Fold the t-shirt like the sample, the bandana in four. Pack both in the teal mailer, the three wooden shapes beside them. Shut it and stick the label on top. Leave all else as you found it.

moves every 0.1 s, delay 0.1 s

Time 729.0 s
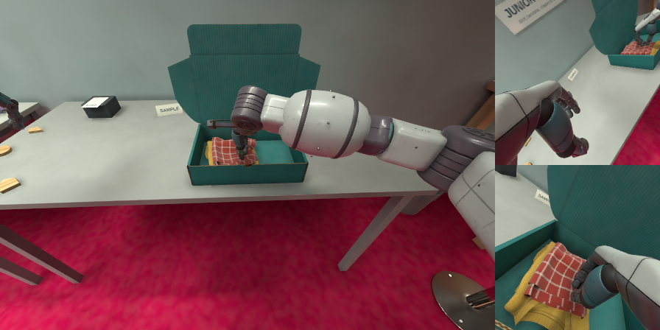C542 R493608385500600500492500600004t521546654i530570654m506571655e606561319 L345564351500600500466500406059t521482653i530402655m506402655e330538218 E495542

R500499499
R500495500
R500489500
R500484500
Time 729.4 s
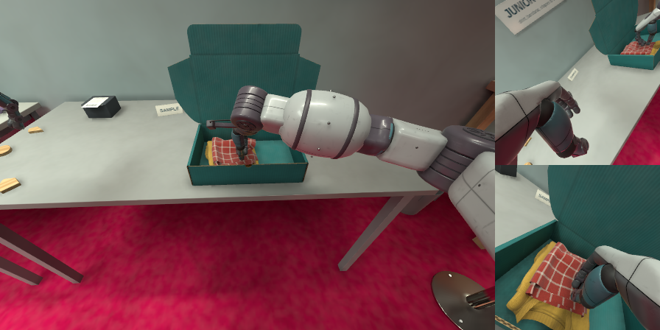C542 R493607384500600500492500600004t521546654i530570654m506571655e606560319 L345564351500600500466500406059t521482653i530402655m506402655e330538218 E495542

R500480500e499487503
R501479501502500500500
R502478504505500500500
R505482507506500500500
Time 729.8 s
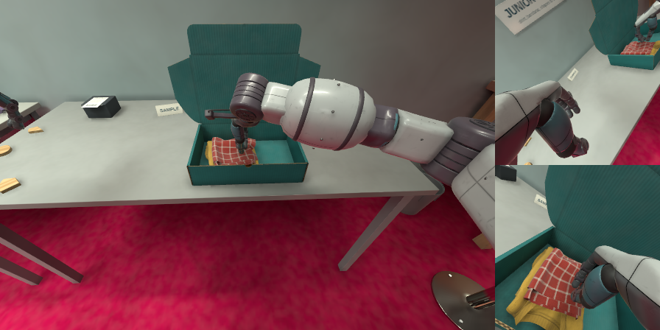C542 R493600385500600501492499600004t521546654i530570654m506571655e606557320 L345564351500600500466500406059t521482653i530402655m506402655e330538218 E495542

R507483511506500500500
R508486513505500501500
R508488515505500501500
R507492513504500500500
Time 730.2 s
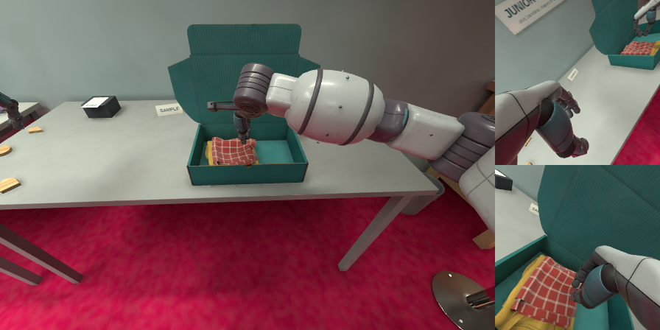C542 R496592390499599510492490599004t521546654i530570654m506571655e609554319 L345564351500600500466500406059t521482653i530402655m506402655e330538218 E495542

R504495509503500500500
R502497504
R501499501
hold
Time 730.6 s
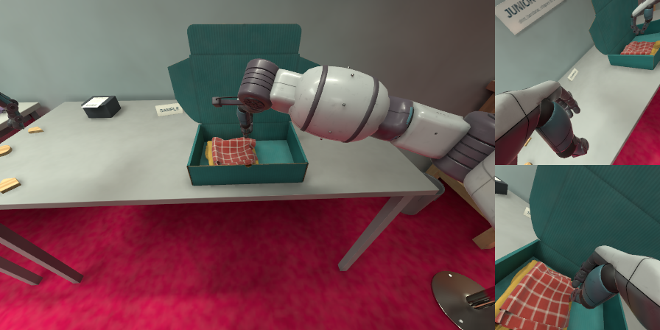C542 R498590393499599513492487599004t521546654i530570654m506571655e609554319 L345564351500600500466500406059t521482653i530402655m506402655e330538218 E495542

hold
R495501505e495496503
R490501510499500500500
R485503515
R482506518498500500500
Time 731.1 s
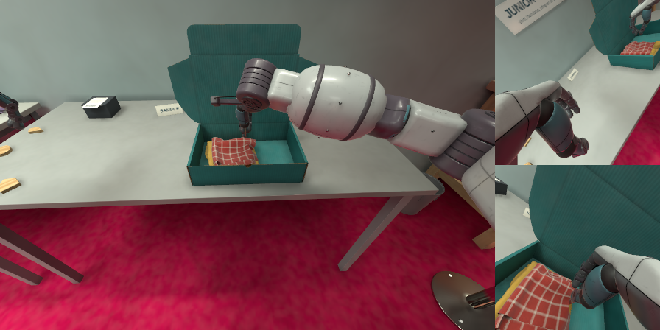C542 R495590396499599513492487599004t521546654i530570654m506571655e605553321 L345564351500600500466500406059t521482653i530402655m506402655e330538218 E495542

R481510520497500500500
R483514518497500500500
R488521512
R494525507500500500500e492509502
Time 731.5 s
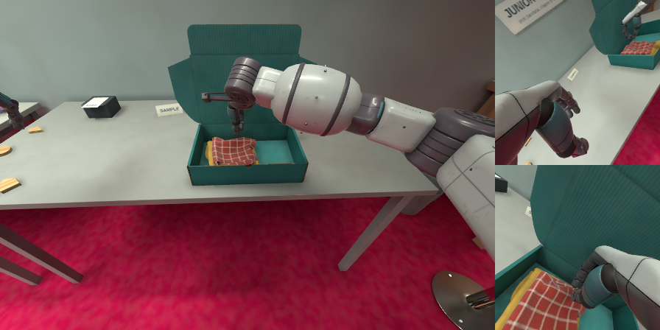C542 R488595403499600508492492599004t521546654i530570654m506571655e596556324 L345564351500600500466500406059t521482653i530402655m506402655e330538218 E495542

R498522503
R500515502
R500508500
hold
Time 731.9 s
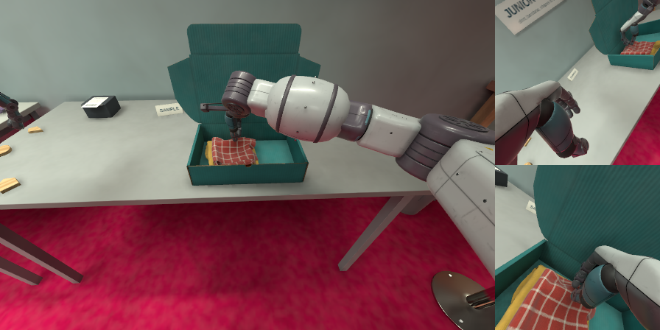C542 R487603404499600509492491599004t521546654i530570654m506571655e595558324 L345564350500600500466500406059t521482653i530402655m506402655e330538218 E495542

hold
hold
R500501500
R500504500
R500506500
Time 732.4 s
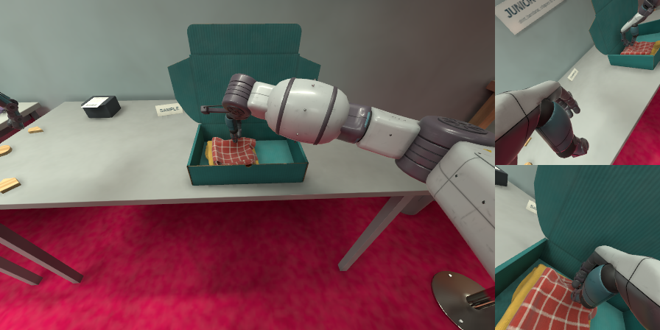C542 R487604404499600509492491599004t521546654i530570654m506571655e596559324 L345564351500600500466500406059t521482653i530402655m506402655e330538218 E495542

R500506500
R500505501
R500506500
R500506500
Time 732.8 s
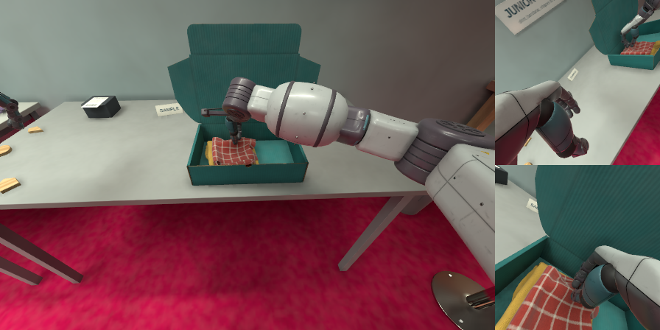C542 R487606404499600509492491599004t521546654i530570654m506571655e595560324 L345564350500600500466500406059t521482653i530402655m506402655e330538218 E495542

R500506500
R500506500
R500506500
R500506500
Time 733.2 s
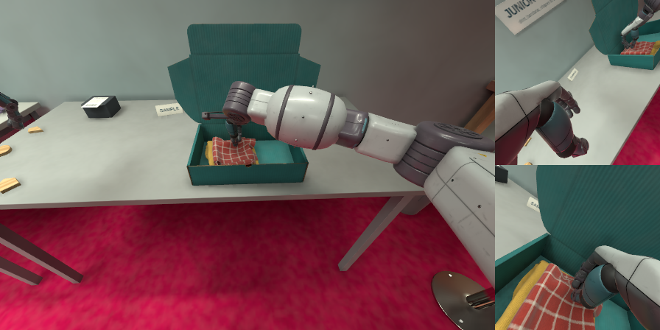C542 R487609404499600509492491599004t521546654i530570654m506571655e595562323 L345564350500600500466500406059t521482653i530402655m506402655e330538218 E495542

R500506500
R500505500
hold
hold
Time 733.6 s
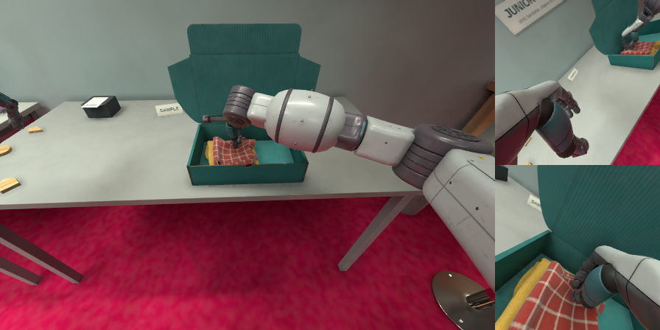C542 R487611404499600509492491599004t521546654i530570654m506571655e595563323 L345564350500600500466500406059t521482653i530402655m506402655e330538218 E495542

R500500500
hold
R500497500
R500491500e499492502
R500483500e501488502
R500476499e500485503
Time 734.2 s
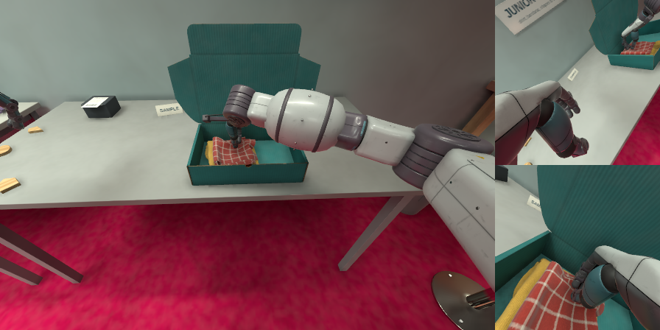C542 R487608404499600509492491599004t521546654i530570654m506571655e595560323 L345564351500600500466500406059t521482653i530402655m506402655e330538218 E495542

R501473498
R501471497
R502474493
R503477487
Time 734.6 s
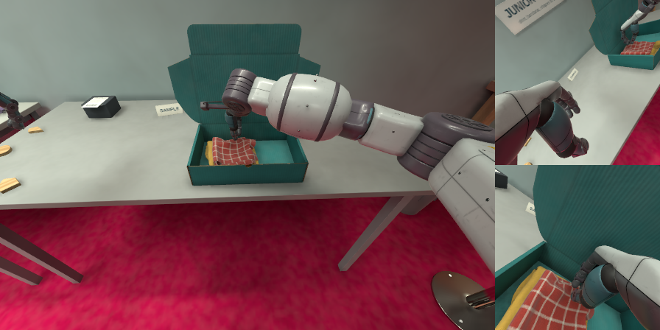C542 R487597403499600509492491599004t521546654i530570654m506571655e596555324 L345564351500600500466500406059t521482653i530402655m506402655e330538218 E495542

R504481485
R503487487
R502493492
R501498496
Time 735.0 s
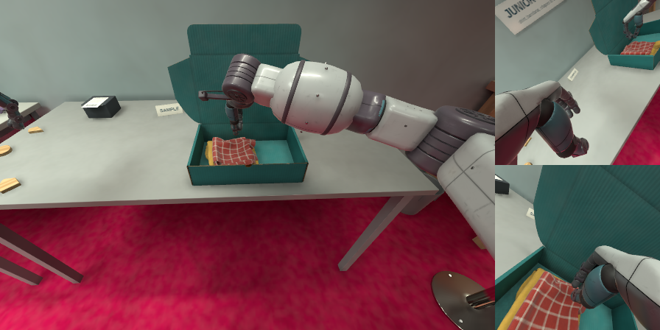C542 R488590398499600509492491599004t521546654i530570654m506571655e599553324 L345564351500600500466500406059t521482653i530402655m506402655e330538218 E495542

hold
hold
R496500500t500498500i500501500m500501500
R491500499499500500500e491496504
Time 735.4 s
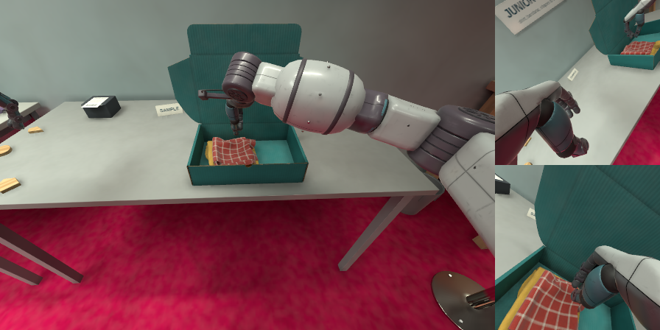C542 R488590397499600509492491599004t521546654i530571654m506571655e599553324 L345564351500600500466500406059t521482653i530402655m506402655e330538218 E495542

R485501498t500496500i500504500m500504500
R482501497498500499500t500499500i500501500m500501500
R481503497t500496500i500504500m500504500
R481503498498500500500t500499500i500501501m500501500
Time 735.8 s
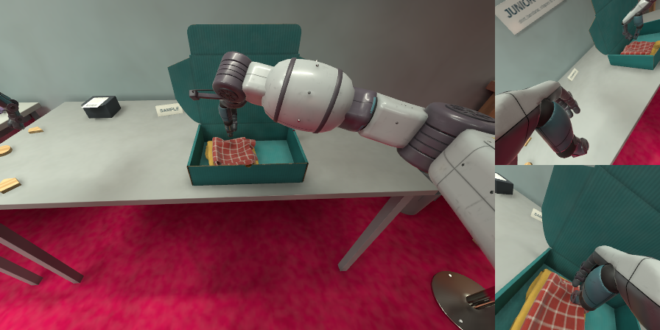C542 R481591396500600506492494599010t521543654i530573654m506573655e593553326 L345564351500600500466500406059t521482653i530402655m506402655e330538218 E495542

R482504498t500495500i500504500m500504500
R482504497499500500500t500499500i500501500m500501500
R482506497498500500500t500496500i500504500m500504500e484499505
R482508497498500500500t500499500i500501500m500501500
